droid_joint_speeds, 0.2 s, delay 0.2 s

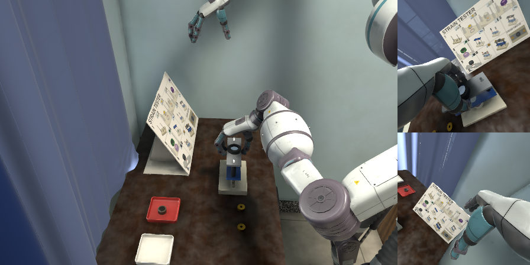R joints -4 146 -36 109 33 17 101, 529 -626 469, 0 0 -100, 100 0 0, 119, tips 21 -14 152, 30 130 154, 6 130 155. L joints 64 5 -89 103 18 -88 80, 505 -276 150, 2 -1 -100, -97 25 -2, 53, tips 21 -22 153, 34 -95 155, 9 -95 155. Torso joints 560. Base. Camera 786 710 976, -12 -80 -59, -99 16 -2

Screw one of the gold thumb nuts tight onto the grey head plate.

[-0.02, -0.01, 0.01, -0.01, 0.00, 0.00, 0.00, 0.00, 0.000, 0.000, 0.000, 0.000, 0.000, 0.000, 0.000, 0.000, 0.000, 0.09, -0.01, 0.07, 0.10, 0.12, -0.12, -0.02, 0.39, 0.000, 0.031, 0.000, 0.000, -0.029, 0.000, 0.000, -0.030, 0.000, 0.003, 0.000, 0.000, 0.00]
